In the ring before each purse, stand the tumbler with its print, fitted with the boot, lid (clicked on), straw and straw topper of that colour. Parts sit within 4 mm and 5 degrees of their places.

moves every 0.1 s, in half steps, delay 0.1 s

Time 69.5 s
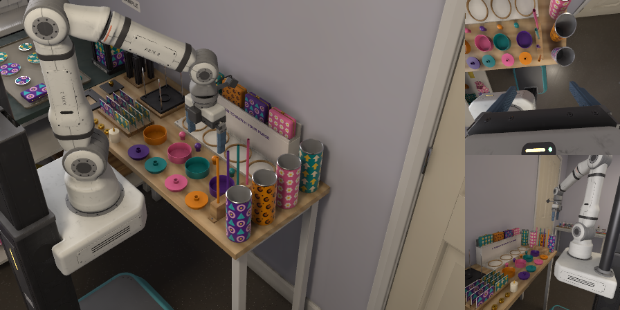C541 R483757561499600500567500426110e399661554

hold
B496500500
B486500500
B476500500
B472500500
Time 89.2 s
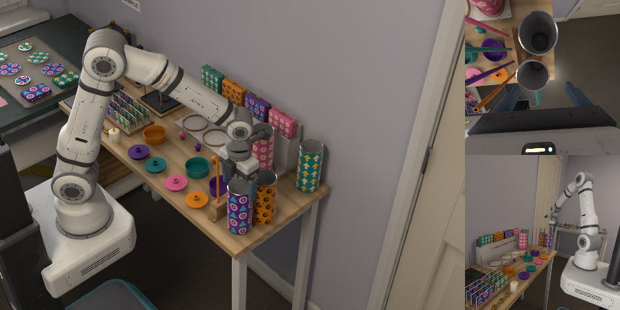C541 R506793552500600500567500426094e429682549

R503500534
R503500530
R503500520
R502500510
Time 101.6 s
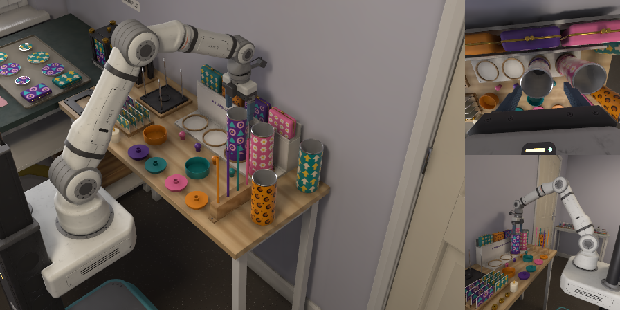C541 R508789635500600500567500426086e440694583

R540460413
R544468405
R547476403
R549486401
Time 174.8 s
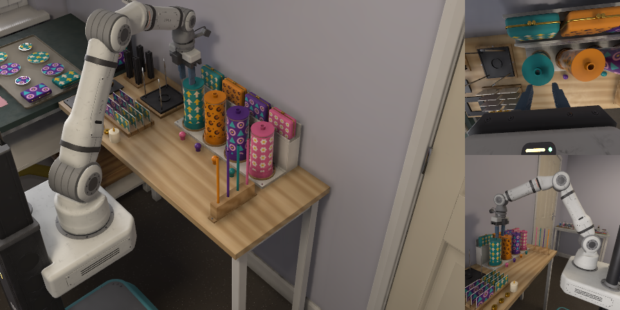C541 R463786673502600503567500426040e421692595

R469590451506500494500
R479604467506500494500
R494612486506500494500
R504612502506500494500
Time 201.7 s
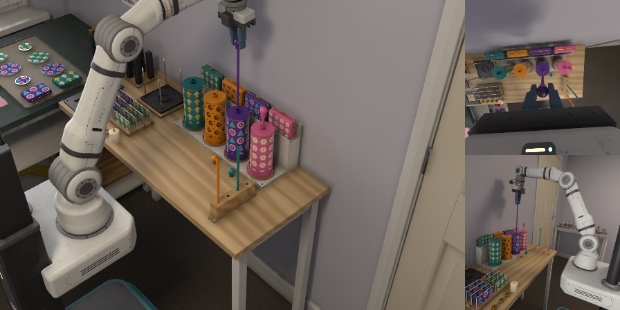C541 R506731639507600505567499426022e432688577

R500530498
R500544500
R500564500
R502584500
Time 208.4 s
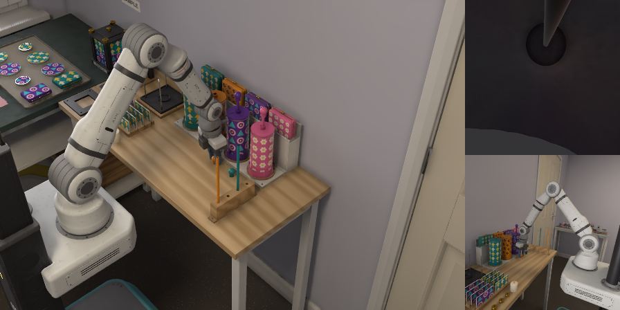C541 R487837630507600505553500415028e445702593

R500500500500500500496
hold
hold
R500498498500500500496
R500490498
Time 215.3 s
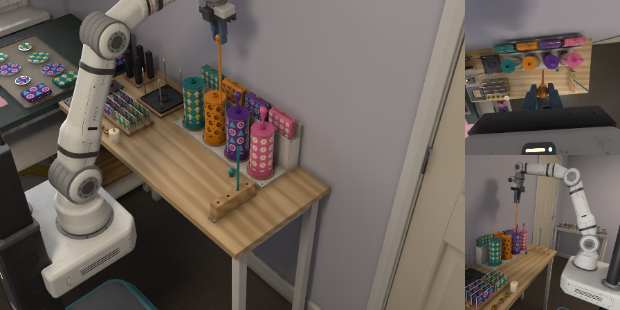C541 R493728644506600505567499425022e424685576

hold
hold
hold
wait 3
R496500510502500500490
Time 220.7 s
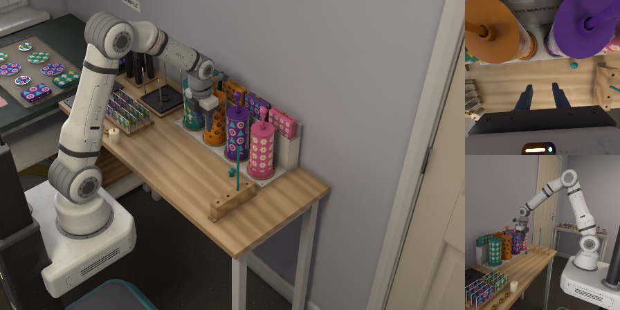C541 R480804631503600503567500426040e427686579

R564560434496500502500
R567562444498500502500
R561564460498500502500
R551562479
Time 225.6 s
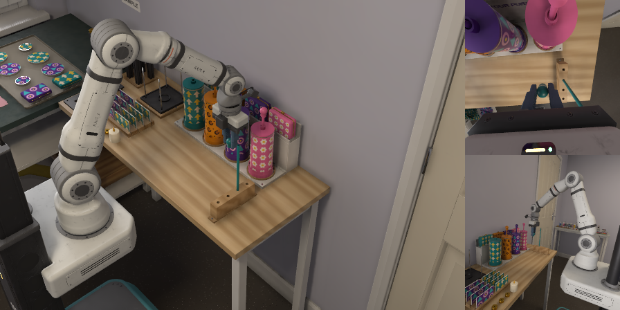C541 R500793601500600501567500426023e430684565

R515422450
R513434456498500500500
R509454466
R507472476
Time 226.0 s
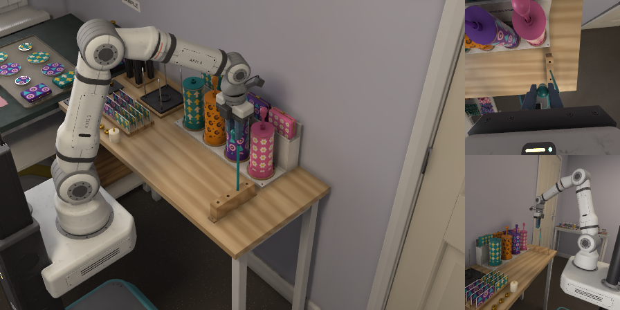C541 R503776591500600501567500426023e424681559

R506486486
hold
hold
hold
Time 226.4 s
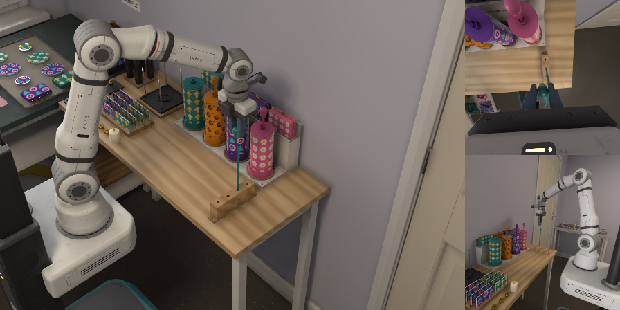C541 R505772587500600500567500426023e423680557

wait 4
R502500492500500500490
R504502484
R505512478
R505522478
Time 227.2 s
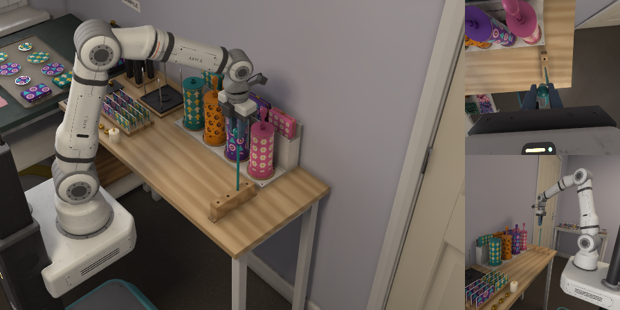C541 R505772586500600500567500426022e423680557

R504528486
R500526496
R498524500
R500520500
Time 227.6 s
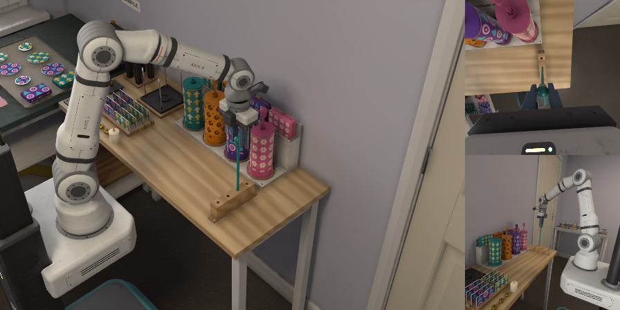C541 R505778583500600500567500426022e425681557

R500518500
R500518500
R500514500
hold
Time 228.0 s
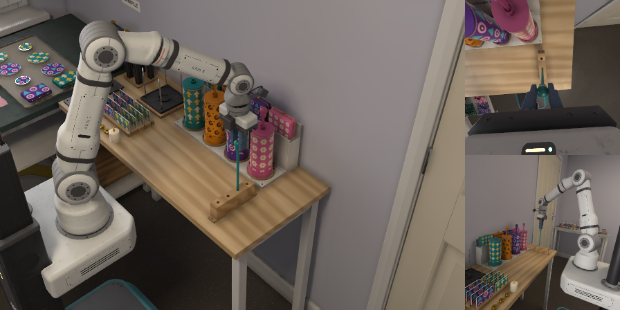C541 R505781583500600500567500426022e426681557

hold
R500498500500500500506
R500486500
R500460500
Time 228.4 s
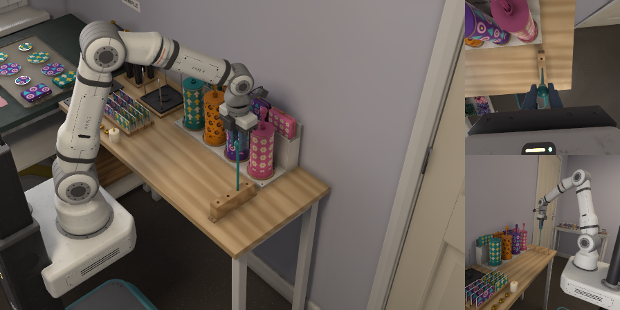C541 R506781583500600500567500426022e426681557

R498440500
R498436502
R496442508
R491448526
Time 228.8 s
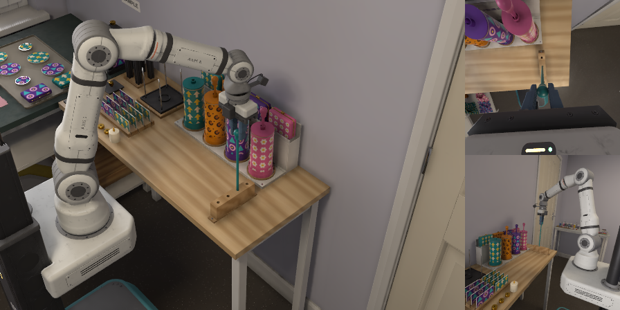C541 R505769583501600500567500426022e422680556

R481452547
R472454567
R466452583
R462452591
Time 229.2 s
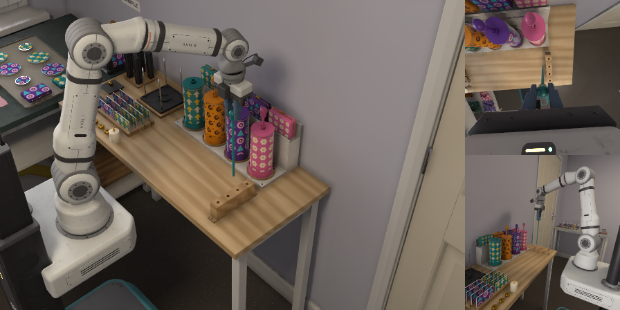C541 R501759594501600500567499426022e418679557

R462452591
R462452591
R462454593
R462454593
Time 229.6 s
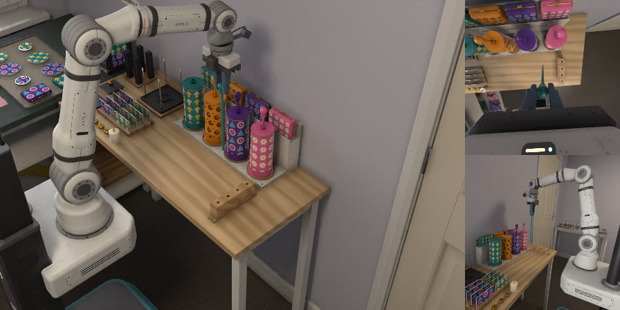C541 R493749613501600500567499426022e416679561

R462454593
R462456593
R462456593
R464456593502500502500
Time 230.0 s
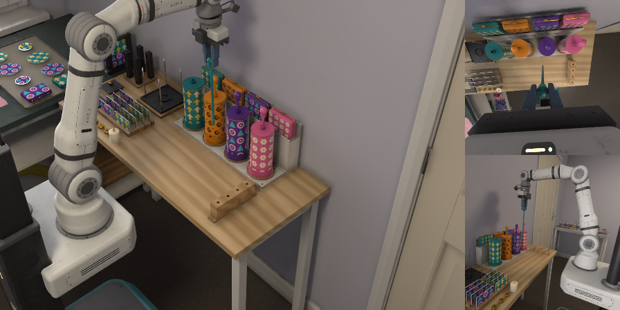C541 R485739633501600499567499426022e417681568

R464458593
R467464597
R469470597
R474476587
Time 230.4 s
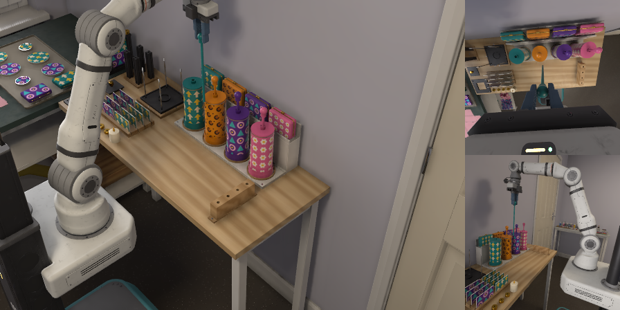C541 R478731653500600500567500426022e420684578

R480482571
R485488548
R491494528
R496496512
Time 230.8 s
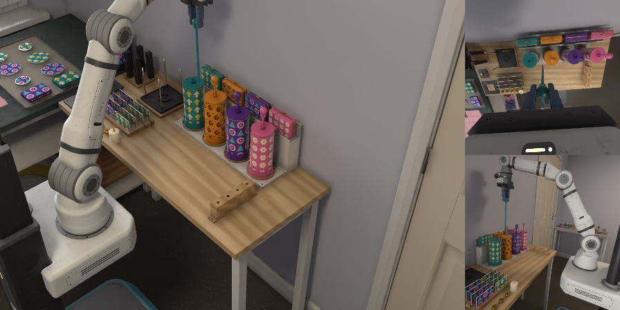C541 R474728666500600500567500426022e424690590

hold
R500500500
hold
hold
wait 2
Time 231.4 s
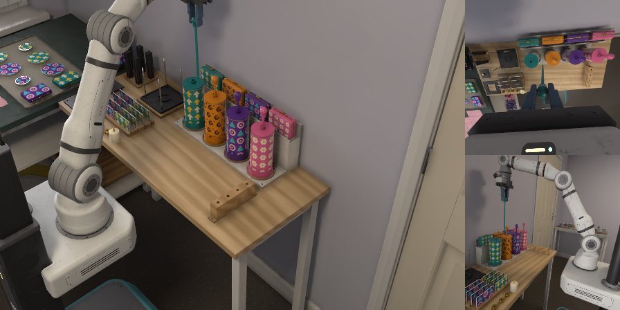C541 R474727667500600500567500426022e424691591

R496500510500500500490
R493500522
R485502542
R479504555
R478508559
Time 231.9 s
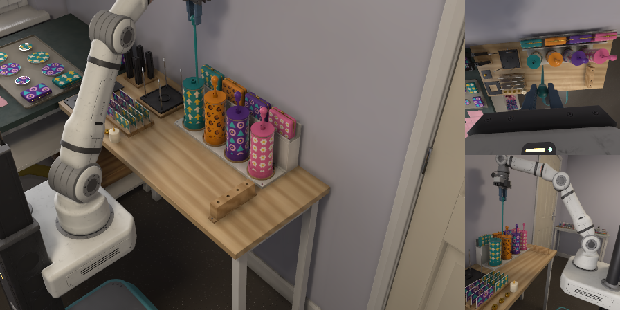C541 R472728671500600500567500426022e425693595

R481514549
R489520528
R496524510
R500526500
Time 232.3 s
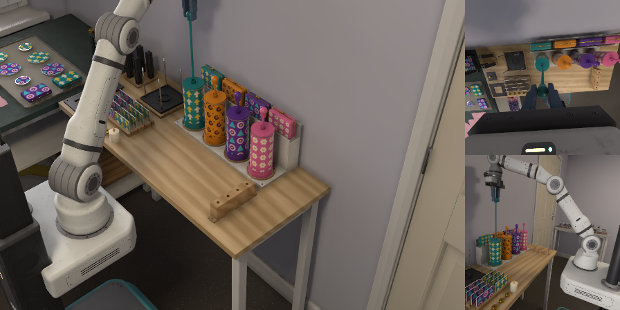C541 R469731681500600500567500426022e426699603

R500530498
R500544500
R500564500
R500582500
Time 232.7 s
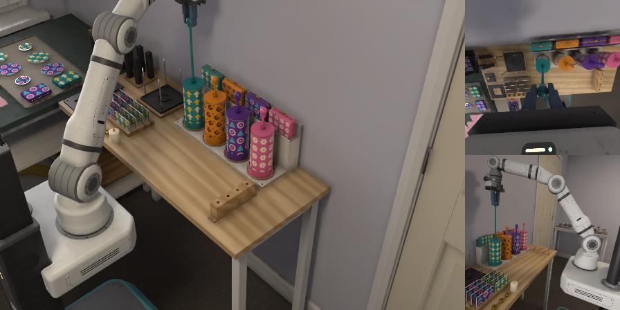C541 R468737681500600500567500426022e425697601

R500594500
R502600500
R502602500
R500600498
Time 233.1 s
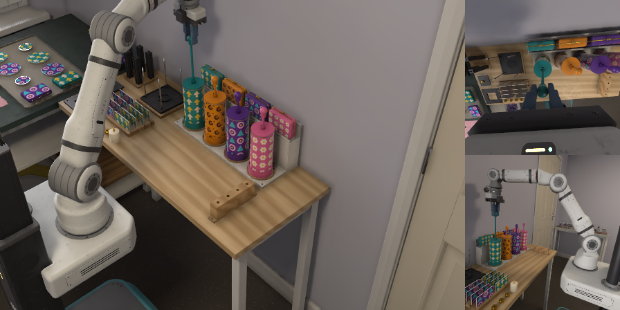C541 R469754681500600500567500426022e424696600

R500594500
R500578500
R500560500
R500542498
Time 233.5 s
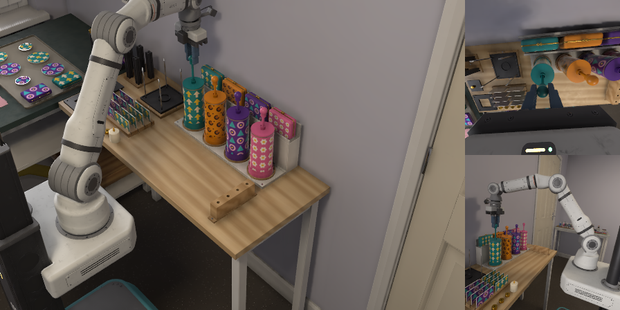C541 R469772681500600500567500426022e425697601

R500528500
R500516500
hold
hold
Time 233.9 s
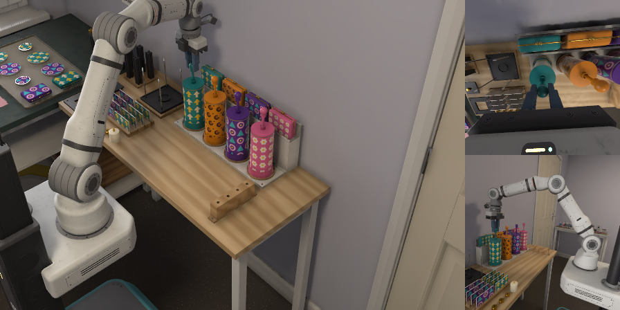C541 R469778681500600500567500426022e425697602

R500506500500500500514
hold
hold
hold
R500500500
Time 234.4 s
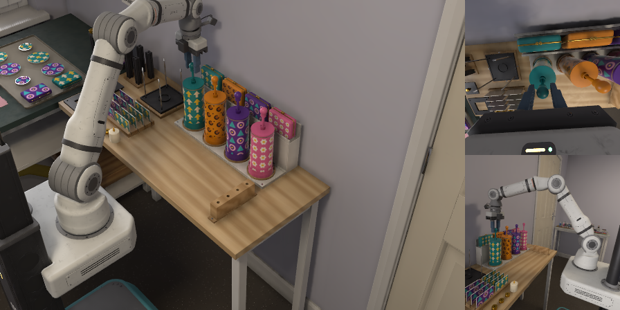C541 R469779681500600500567500426036e425697602

hold
R500494500
R500486500
R500468498
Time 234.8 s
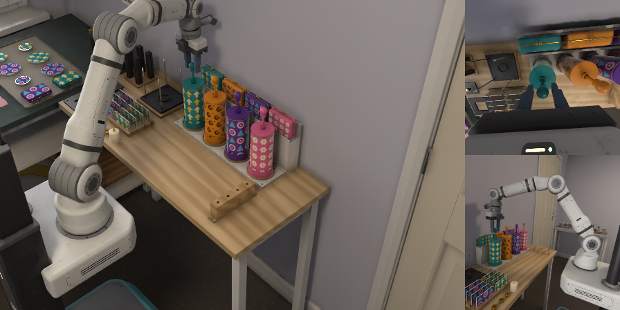C541 R469778681500600500567500426036e425697602

R500448498
R496442490
R489450474
R479462451498500500524
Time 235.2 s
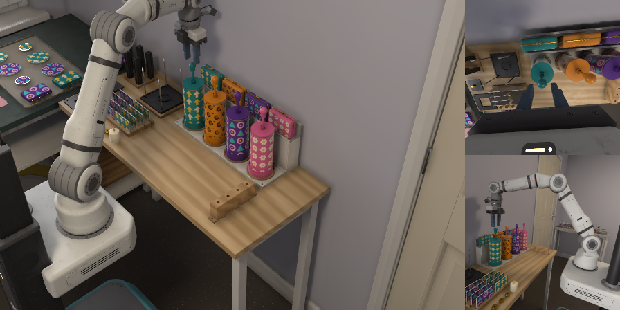C541 R468768680500600501567500426036e424696599

R468470427
R462474411
R460474405
R462476411
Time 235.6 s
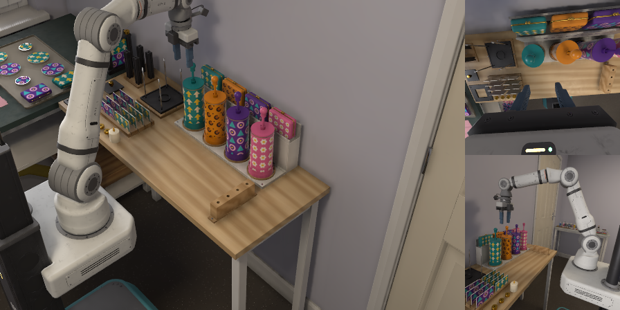C541 R461762664500600500567500426055e417687587

R468480425
R476484443
R485490462
R491494480
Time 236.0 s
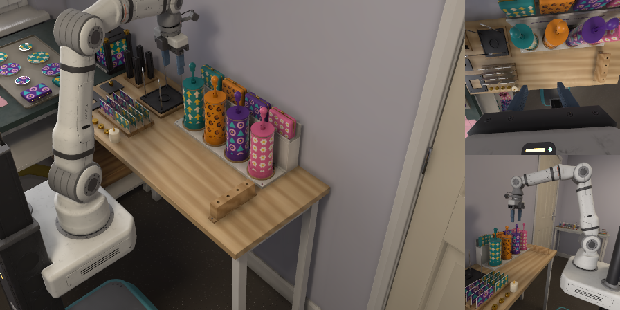C541 R455758650500600500567500426060e410680572

R496498494
hold
hold
R500500500
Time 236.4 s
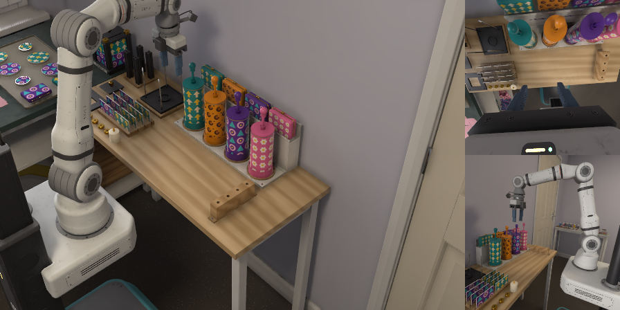C541 R455758648500600500567500426060e408679570

hold
hold
hold
hold
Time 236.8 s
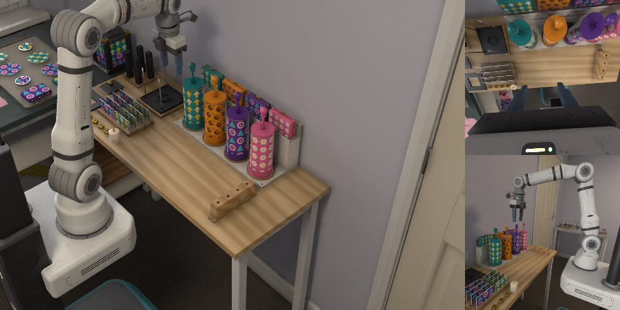C541 R455758648500600500567500426060e408679570

hold
hold
hold
hold
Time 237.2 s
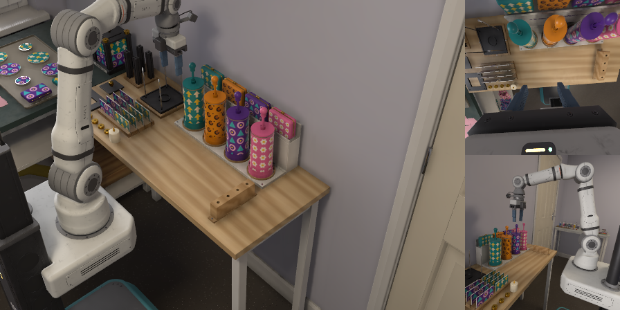C541 R455758648500600500567500426060e408679570

done
